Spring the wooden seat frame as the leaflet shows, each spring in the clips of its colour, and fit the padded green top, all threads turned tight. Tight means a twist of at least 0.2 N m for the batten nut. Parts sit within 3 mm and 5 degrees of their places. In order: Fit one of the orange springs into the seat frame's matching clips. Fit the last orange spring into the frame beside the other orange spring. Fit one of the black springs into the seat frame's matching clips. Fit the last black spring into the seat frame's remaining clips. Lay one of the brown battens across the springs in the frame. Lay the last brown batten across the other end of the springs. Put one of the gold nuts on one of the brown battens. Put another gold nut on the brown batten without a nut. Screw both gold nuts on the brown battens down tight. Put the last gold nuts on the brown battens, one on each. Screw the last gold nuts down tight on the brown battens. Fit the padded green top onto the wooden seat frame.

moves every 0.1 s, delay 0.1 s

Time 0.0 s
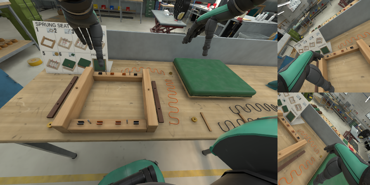C548 R560537348500600501467499594096t515488623i521606624m504606625r487607622l472604602e621514263 L470540326500600501533501406096t515512623i521394624m504394625r487393622l472396602e406513259 E480538

hold
E510500
E533500
E560499
E575499
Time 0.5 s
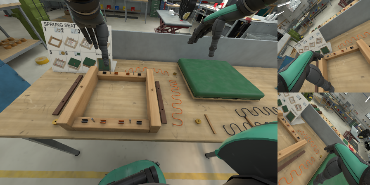C548 R568536343500600501474499596096t515488623i521606624m504606625r487607622l472604602e624514255 L477540328500600501527501404096t515512623i521394624m504394625r487393622l472396602e408513266 E484538

E568499
hold
hold
hold
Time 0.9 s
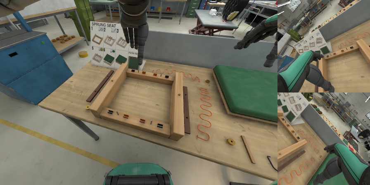C549 R595536323500600501499499600096t515488623i521606624m504606625r487607622l472604602e627514223 L503540331500600501502501400096t515512623i521394624m504394625r487393622l472396602e421513288 E499538

hold
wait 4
Li501500500r500505501
Lm501500500r500528499l501515506
Li502500500m502500500r501560477l505546502
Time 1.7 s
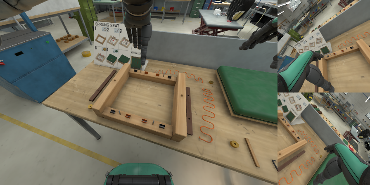C549 R597536321500600501500499600096t515488623i521606624m504606625r487607622l472604602e627514221 L505540331500600501500501400096t515512623i521394624m504394625r488394622l472396602e422513289 E500538

Lr502559452l507563478
Lr504534448l506548454
Lr503508467l504520458
Lr500500488l501501479
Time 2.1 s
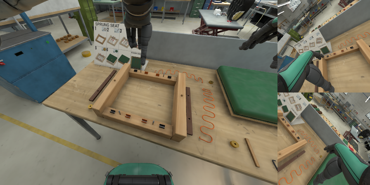C549 R597536321500600501500499600096t515488623i521606624m504606625r487607622l472604602e627514221 L505540331500600501500501400096t515512623i523394624m506394625r490460579l478460584e422513289 E500538

Ll500499493
Lr499500499l500499497
Ri501500500r500495501 Lr500500499
Rm501500500r500472499l501485506
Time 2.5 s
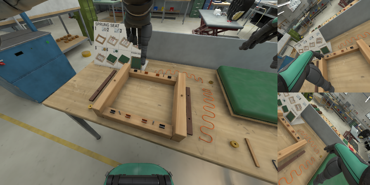C549 R597536321500600501500499600096t515488623i521606624m504606625r487607622l472604602e627514221 L505540331500600501500501400096t515512623i523394624m506394625r490460567l478461560e422513289 E500538

Ri502500500m502500500r501440477l505454502
Rm502500500r502441452l507437478
Rr505466447l506452454
Rr503492468l504481457
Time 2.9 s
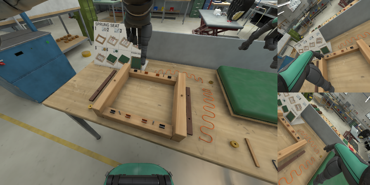C549 R597536321500600501500499600096t515488623i523605624m506606625r490542588l476546595e627514221 L505540331500600501500501400096t515512623i523394624m506394625r490460566l478461560e422513289 E500538

Rr500499492l500499478
Rr500500498l500502494
R500502500r499500497l501500497 L500502500e500506502
R500508501l501500498e503517506 L500509501e504525509
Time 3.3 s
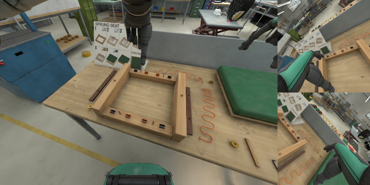C549 R597536321500600501500499600096t515488623i523606624m506606625r490540569l478539561e627514221 L505540331500600501500501400096t515512623i523394624m506394625r490460566l478461560e422513289 E500538

R500518502499500500500e504532510 L500518502499500500500e506544515
R500525503e503537510 L500525503e508554517
R500530502e501533505 L500531502e509558517
R500524501e499524500 L500525501e510550515
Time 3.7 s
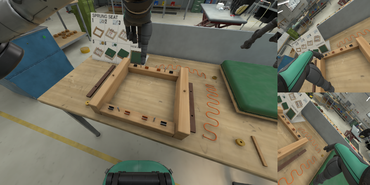C551 R597537318500600500500500600096t515488623i523606624m506606625r490540566l479539560e628517221 L504541328500600499500499400096t515512623i523394624m506394625r490460566l478461560e424520290 E500538

R499521498e498520499 L500520499e510544514
R500520497e498521499 L500519498e511542513
R500516498e498520499 L500516498e508531511
R500508498e498519500 L500508498e504516510
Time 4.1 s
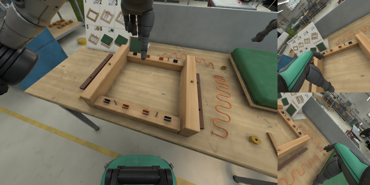C555 R597533311500600500500500600096t515488623i523606624m506606625r490540566l479539560e627514213 L505537321501600500500500400096t515512623i523394624m506394625r490460566l478461560e428529291 E500538

R500500497501500500500e499512501 L500500497501500500500e501503505
hold
hold
hold
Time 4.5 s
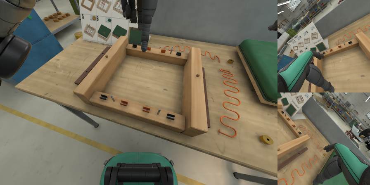C556 R597528309500600501501499600096t515488623i523606624m506606625r490540566l479539560e627513211 L505532318501600501500501400096t515512623i523394624m506394625r490460566l478461560e429526290 E500538

hold
Re501504503
Re503513508
Re505520511
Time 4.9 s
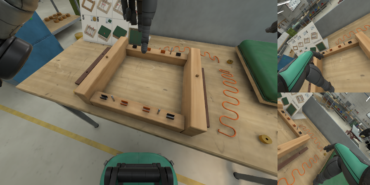C556 R597529309500600501501499600096t515488623i523606624m506606625r490540566l479539560e627514212 L505533318501600501500501400096t515512623i523394624m506394625r490460566l478461560e429526290 E500538

Re504519513
Re503515511
hold
R499500500e502510507
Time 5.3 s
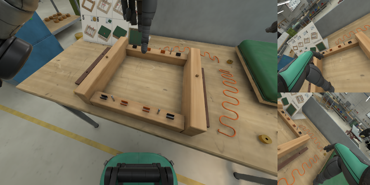C556 R597529309499600501501499600096t515488623i523606624m506606625r490540566l479539560e629522217 L505533318501600501500501400096t515512623i523394624m506394625r490460566l478461560e428526290 E500538

Re501509508
hold
Re501504504
hold
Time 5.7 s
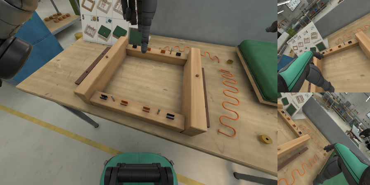C556 R597529309500600501501499600096t515488623i523606624m506606625r490540566l479539560e629524219 L505533318501600501500501400096t515512623i523394624m506394625r490460566l478461560e429526290 E500538

Re501504504
hold
R500499500
hold
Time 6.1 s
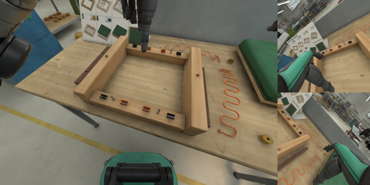C556 R597528309500600501501499600096t515488623i523606624m506606625r490540566l479539560e629525220 L505532318501600501500501400096t515512623i523394624m506394625r490460566l478461560e429526290 E500538

hold
R499501501500499500500i501498501
R496504508500496500500t500502500i500496501m500499500
R492509517500492500500t500508502i500493502m500496500r500501499l500500499
R488513526499488500500t500501500i500499500m500499500r500501500l501500500
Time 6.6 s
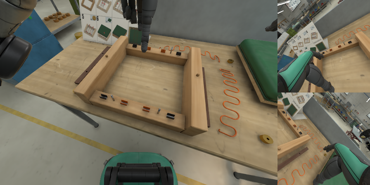C556 R596529311500600501497499600096t515489623i524602625m506606625r490540566l479539560e629525223 L505532318501600501500501400096t515512623i523394624m506394625r490460566l478461560e429526290 E500538

R485515531499484500500t501501501m500498500l501500500
R484515533500482500500t500498500l500500501
R483515533500481500500
R484514532500480500500
